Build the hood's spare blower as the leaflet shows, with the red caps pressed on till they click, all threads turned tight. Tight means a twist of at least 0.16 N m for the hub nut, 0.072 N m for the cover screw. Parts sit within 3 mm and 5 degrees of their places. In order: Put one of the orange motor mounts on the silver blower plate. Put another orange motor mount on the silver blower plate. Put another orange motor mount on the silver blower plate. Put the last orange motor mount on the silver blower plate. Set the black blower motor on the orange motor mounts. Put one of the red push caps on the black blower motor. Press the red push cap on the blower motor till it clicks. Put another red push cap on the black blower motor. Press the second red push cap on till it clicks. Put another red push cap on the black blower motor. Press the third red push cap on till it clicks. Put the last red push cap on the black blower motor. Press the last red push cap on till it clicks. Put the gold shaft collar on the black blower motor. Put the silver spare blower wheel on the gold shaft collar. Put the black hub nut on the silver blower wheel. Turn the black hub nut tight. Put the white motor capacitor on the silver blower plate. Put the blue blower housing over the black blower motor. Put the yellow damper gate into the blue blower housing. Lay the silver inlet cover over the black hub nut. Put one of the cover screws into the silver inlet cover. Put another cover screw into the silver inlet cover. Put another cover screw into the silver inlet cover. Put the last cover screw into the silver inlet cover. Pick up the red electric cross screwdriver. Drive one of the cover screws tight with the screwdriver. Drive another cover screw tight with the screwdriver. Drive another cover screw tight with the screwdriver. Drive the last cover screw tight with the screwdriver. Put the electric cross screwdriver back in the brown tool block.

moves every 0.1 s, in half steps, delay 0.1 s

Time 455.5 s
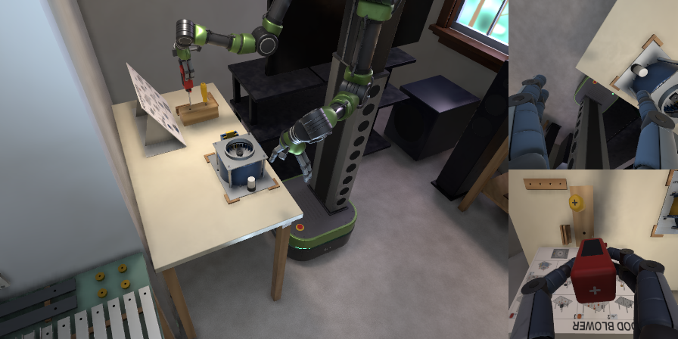C545 R424696596500600500552500414035t500474644i512526647m488526647e512662608 L532707458500600500419500559126t500575646i512426646m488426647e593670518

R569470370500462500500
R569470368500460500500
R569470368500460498500
R569468368498460498500
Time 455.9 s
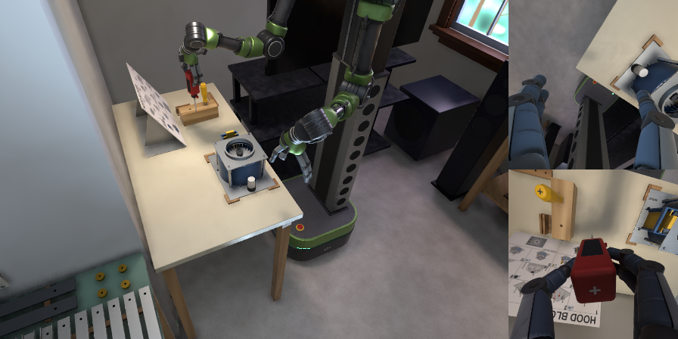C545 R435691575499600501568501427035t500474644i512526647m488526647e518663603 L532707458500600500419500559126t500575646i512426646m488426647e593670518

R567468368498460498500
R567468368498460500500
R567470368498460500500
R569468368498462500500
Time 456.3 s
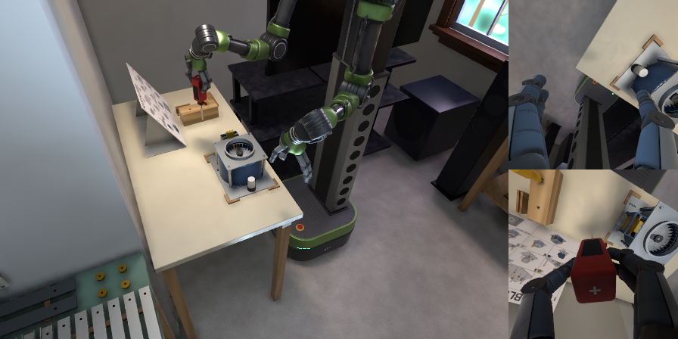C545 R445686554500600501583501444035t500474644i512526647m488526647e521663597 L532707458500600500419500559126t500575646i512426646m488426647e593670518

R569468368498462500500
R565470372500462498500
R558484389500466498500
R548500409500472498500
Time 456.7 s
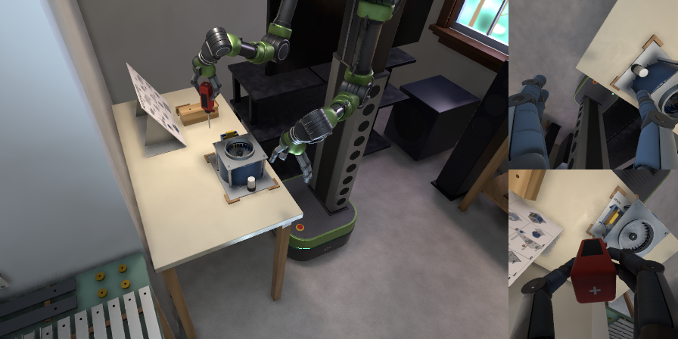C545 R455681533500600501592501462035t500474644i512526647m488526647e523661589 L532707458500600500419499559126t500575646i512426646m488426647e593670518

R532518441498480500500
R520528467
R509524489
R504516499
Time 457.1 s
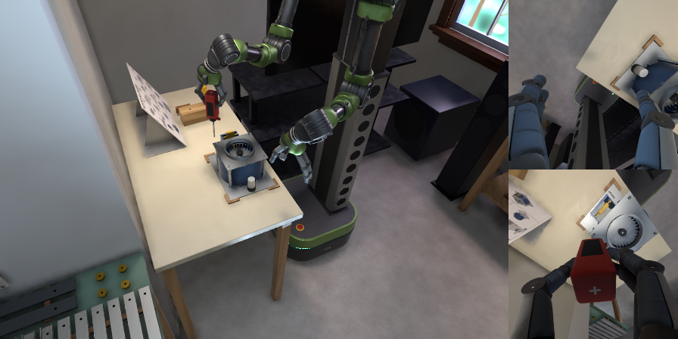C545 R460684523500600500596500472035t500474644i512526647m488526647e524659584 L532707458500600500419499559126t500575646i512426646m488426647e593670518

hold
hold
hold
hold
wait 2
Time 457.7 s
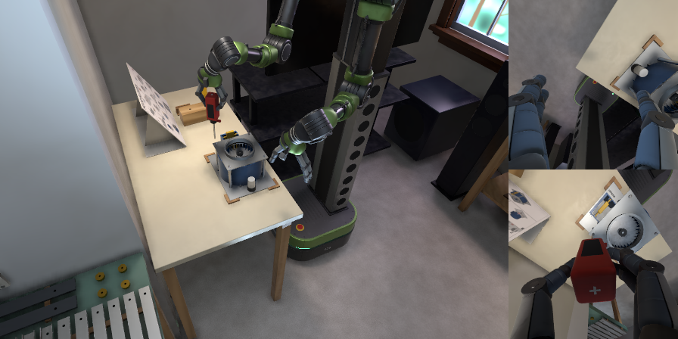C545 R460685523500600500596500472035t500474644i512526647m488526647e524660585 L532707458500600500419499559126t500575646i512426646m488426647e593670518

Rt500532487m500472489
R503500504
hold
R503500504
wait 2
R501506504500500498500
R498512502
R498518502499500496500
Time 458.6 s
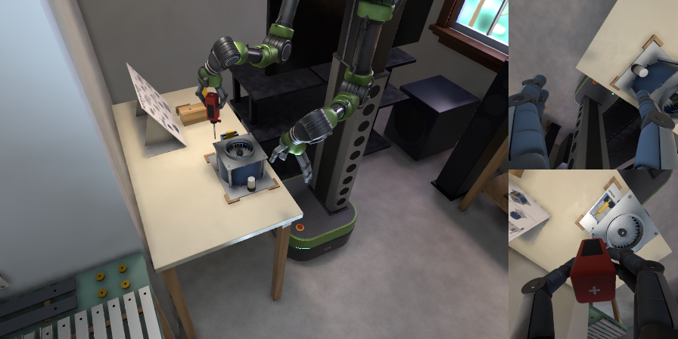C545 R460685523500600500596500472035t500474645i512526647m488526646e524660585 L532707458500600500419499559126t500575646i512426646m488426647e593670518

R498520502497500496500
R500514502
R500508502
hold
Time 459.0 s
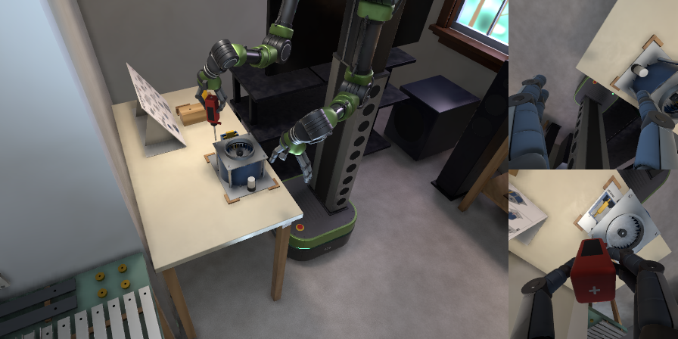C545 R460688523502600499596498472035t500474645i512526647m488526646e524660585 L532707458500600500419499559126t500575646i512426646m488426647e593670518

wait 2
R502500502
hold
R502502502
R502504502
R502508502
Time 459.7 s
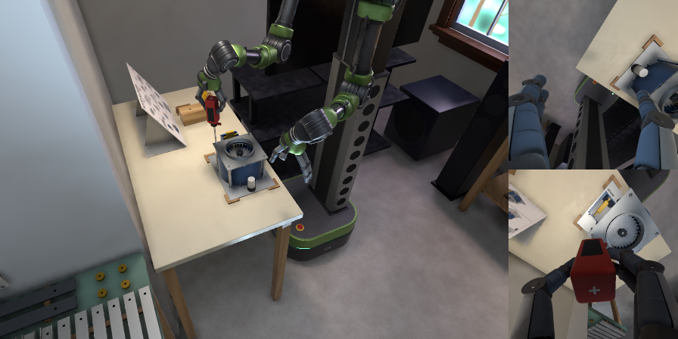C545 R460689522502600499596498472035t500474645i512526647m488526646e524660585 L532707458500600500419499559126t500575646i512426646m488426647e593670518

R502514502
R502516502
R503518504
R503516504
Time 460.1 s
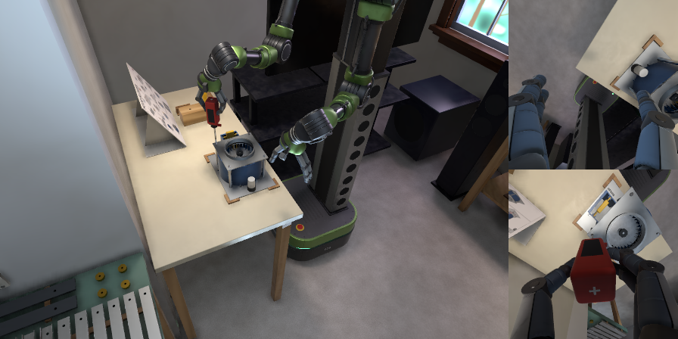C545 R460690522502600499596498472035t500474645i512526646m488526646e524660586 L532707458500600500419499559126t500575646i512426646m488426647e593670518

hold
R501516504
R501516504
hold
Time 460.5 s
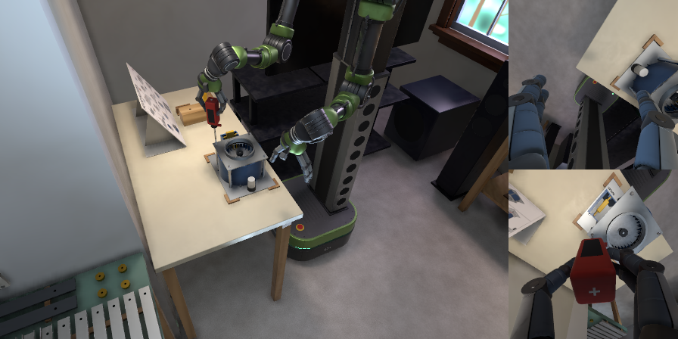C545 R460691522501600499596498472035t500474644i512526646m488526646e524660586 L532707458499600500419499559126t500575646i512426646m488426647e593669518

hold
R503516506
hold
R503518506
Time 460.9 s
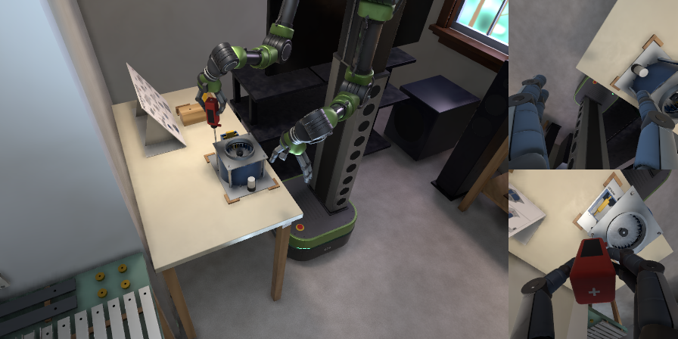C545 R460691522501600499596498472035t500474644i512526646m488526646e524660585 L532707458499600500419499559126t500575646i512426646m488426647e593670518

hold
hold
hold
hold
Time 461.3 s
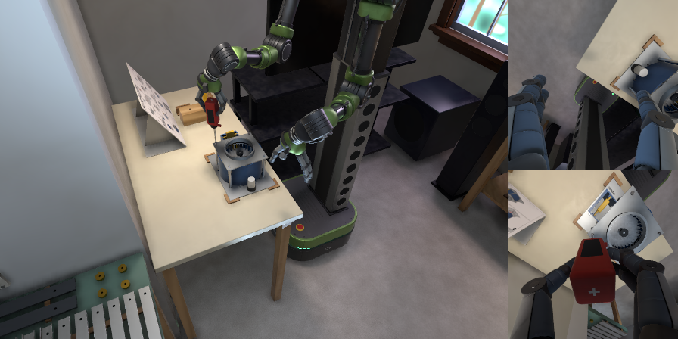C545 R460691522501600498596498472035t500474644i512526646m488526646e524660586 L532707458499600500419499559126t500575646i512426646m488426647e593670518

hold
hold
R503518504
hold
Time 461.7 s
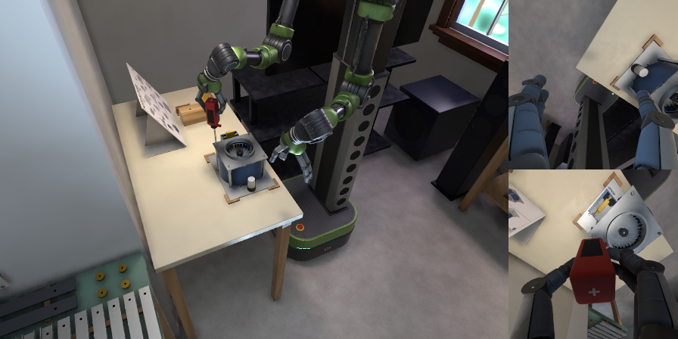C545 R460691522502600498596498472035t500474644i512526646m488526646e524660586 L532707458499600500419499559126t500575646i512426646m488426647e593670518

hold
hold
hold
hold
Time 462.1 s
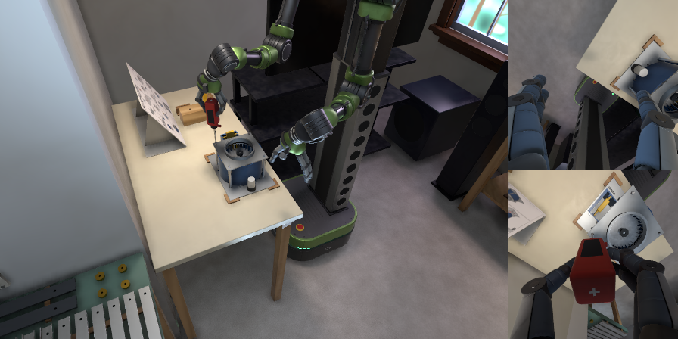C545 R460691522501600498596498472035t500474644i512526646m488526646e524660585 L532707458499600500419499559126t500575646i512426646m488426647e593670518

R503518506
hold
hold
hold
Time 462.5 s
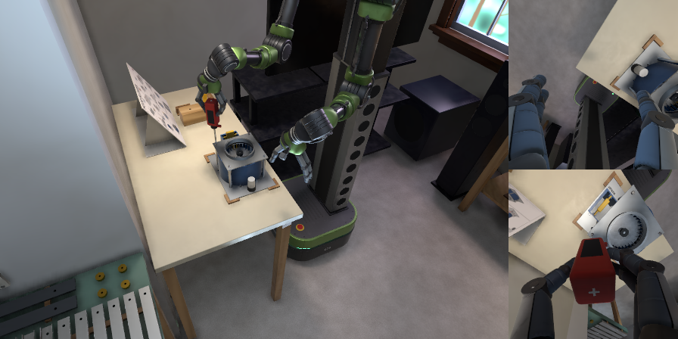C545 R460692522501600498596498472035t500474644i512526646m488526646e524660586 L532707458499600500419499559126t500575646i512426646m488426647e593670518

hold
hold
hold
hold
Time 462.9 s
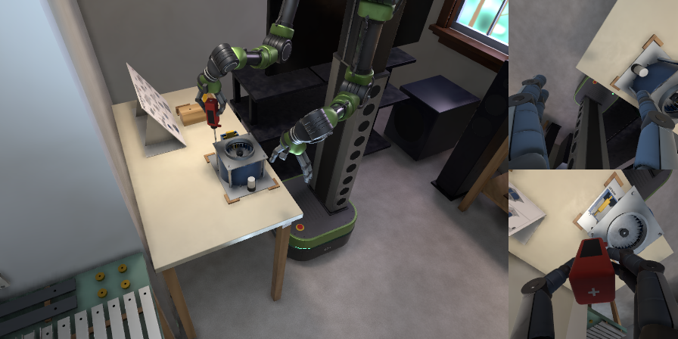C545 R460692522501600499596498473035t500473645i512525646m488526646e524660586 L532707458499600500419499559126t500575646i512426646m488426647e593670518

R504516503
hold
hold
hold
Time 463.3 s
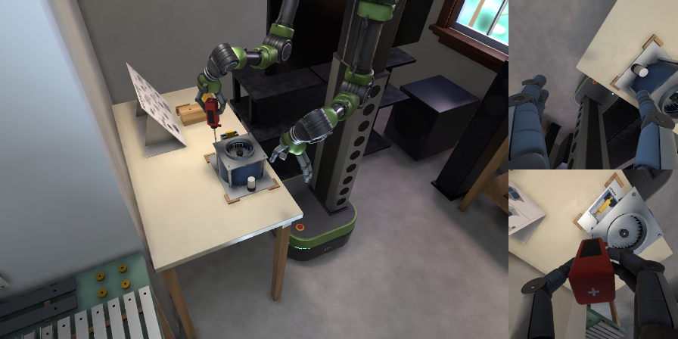C545 R460692522501600499597498474035t500473645i512525646m488526646e524660586 L532707458499600500419499559126t500575646i512426646m488426647e593670518

hold
hold
hold
hold
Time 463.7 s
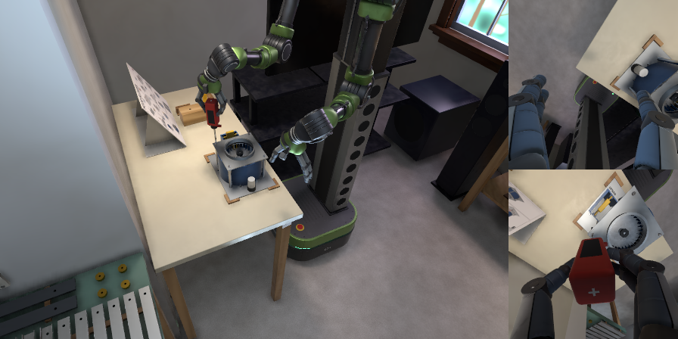C545 R460692522501600499596498474035t500473645i512525646m488526646e525660586 L532707458499600500419499559126t500575646i512426646m488426647e593670518

R505516505502494498500
R505514505502484498500
R503512506502480498500
R503508506500480498500
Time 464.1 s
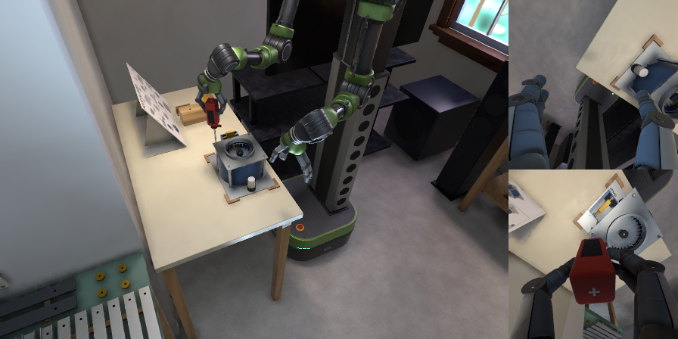C545 R460692522502600499598498478035t500474644i512526646m488526646e525660586 L532707458499600500419499559126t500575646i512426646m488426647e593670518

R503502506500486498500
R505498505
R503492504
R503486504500498500500
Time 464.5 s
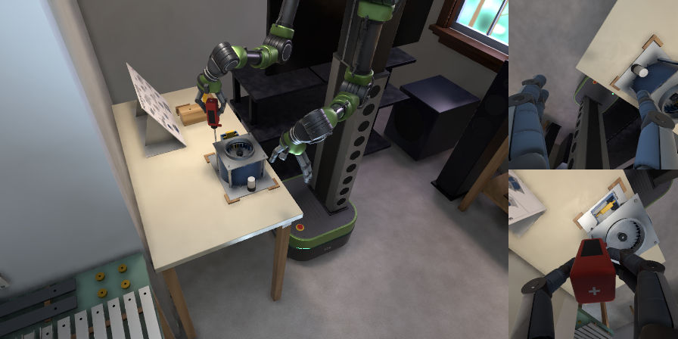C545 R460691522502600499599498485035t500474645i512526646m488526646e525661587 L532707458500600500419499559126t500575646i512426646m488426647e593670518

hold
hold
hold
hold
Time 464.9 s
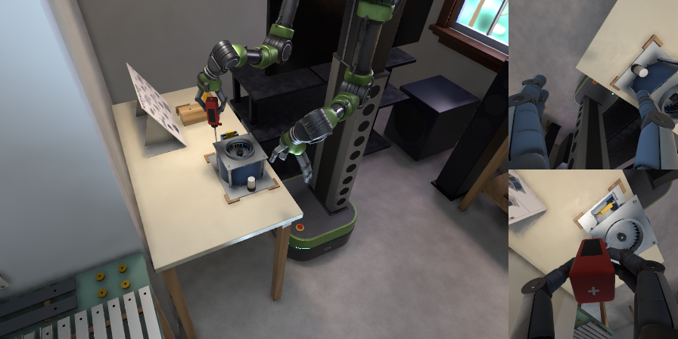C545 R460690522502600499599498486035t500473645i512526646m488526646e525661587 L532707458500600500419499559126t500575646i512426646m488426647e593670518

hold
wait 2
R502488502
R502476502
R506458497
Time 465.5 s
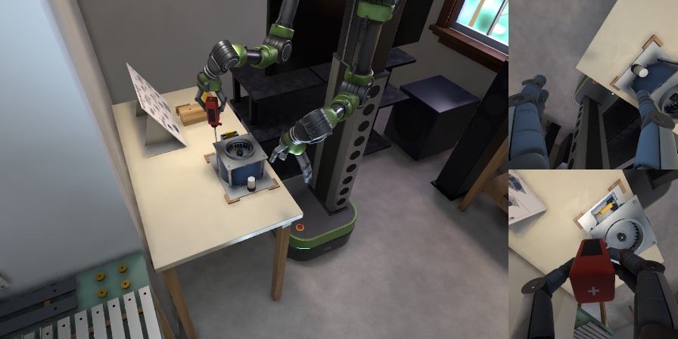C545 R460690522502600499599498486035t500473645i512526646m488526646e525661587 L532707458500600500419499559126t500575646i512426646m488426647e593670518

R508450487500502500500
R519454463500504500500
R532466435500508500500
R544478407500512500500
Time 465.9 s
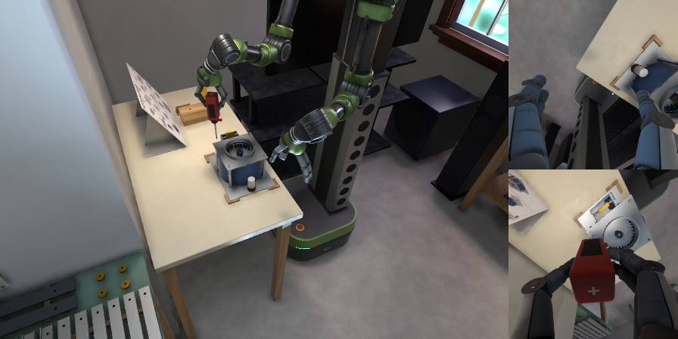C545 R461683520502600499599498485035t500473645i512526646m488526646e524659584 L532707458500600500419499559126t500575646i512426646m488426647e593670518

R553486388500514500500
R559490381500514500500
R559494381500514500500
R551504396498512500500
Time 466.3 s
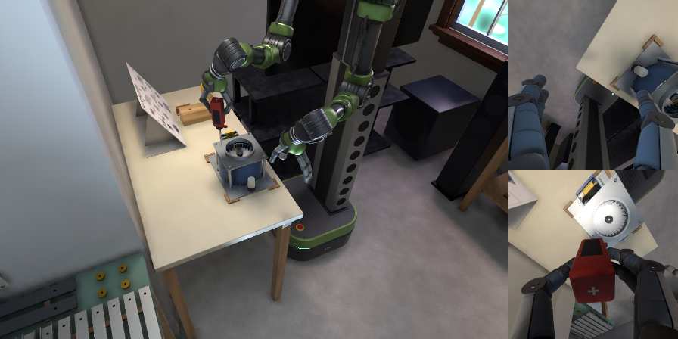C545 R468680504502600500598498479035t500473645i512526646m488526646e523653573 L532707458500600500419499559126t500575646i512426646m488426647e593670518

R541518418498510500500
R528530450t500532487i500472489m500472488
R515532474
R507524491
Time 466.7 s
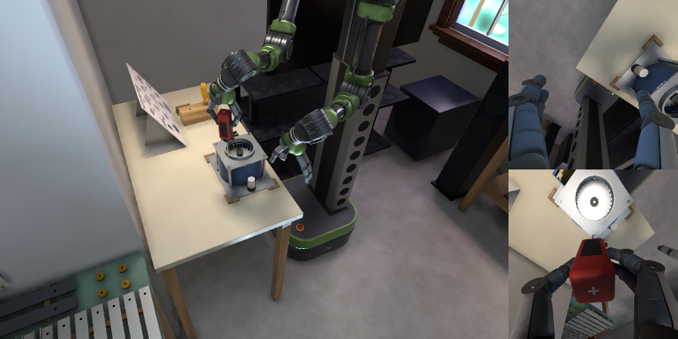C545 R475682489502600499596498473035t500473645i512526646m488526646e524647563 L532707458500600500419499559126t500575646i512426646m488426647e593670518

hold
hold
hold
hold
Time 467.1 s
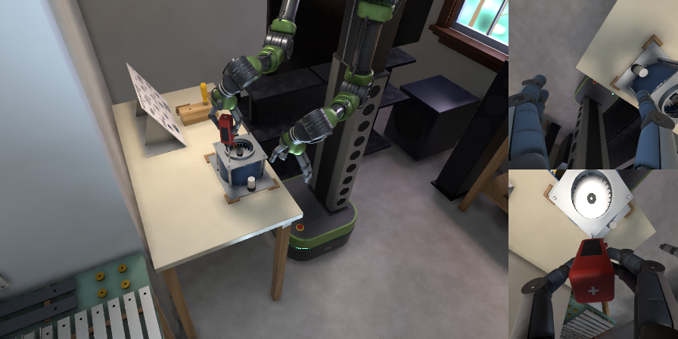C545 R476686488502600499596498473035t500473645i512526646m488526646e525646562 L532707458500600500419499559126t500575646i512426646m488426647e593670518

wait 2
R501506504500500502500
R500512502
R502518500501500504500
R502518500
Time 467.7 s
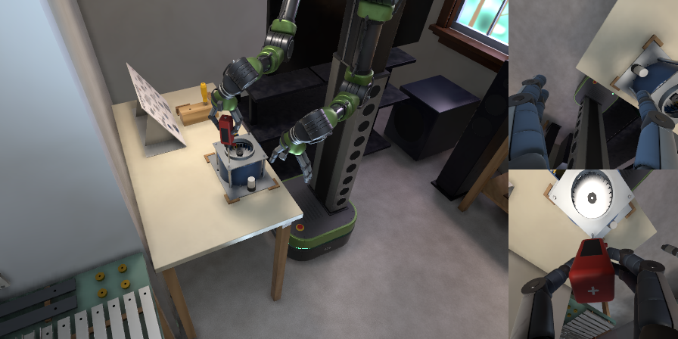C545 R476687488502600499596498473035t500473645i512526646m488526646e525647562 L532707458500600500419499559126t500575646i512426646m488426647e593670518

hold
R502506502500502502500
hold
hold
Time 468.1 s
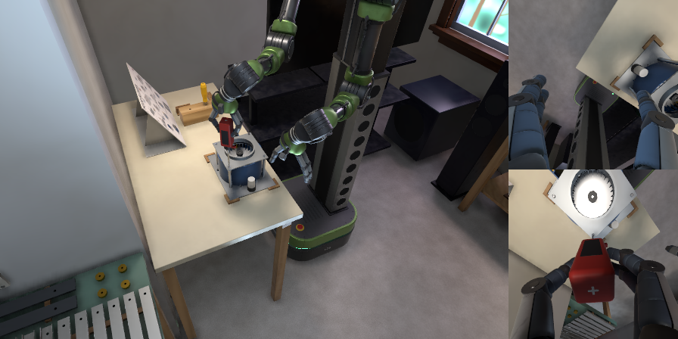C545 R476689487500600499596500472035t500473645i512526646m488526646e525647562 L532707458500600500419499559126t500575646i512426646m488426647e593670518

hold
R503500504
hold
R503502504
R502504502
R500508502
R500514502
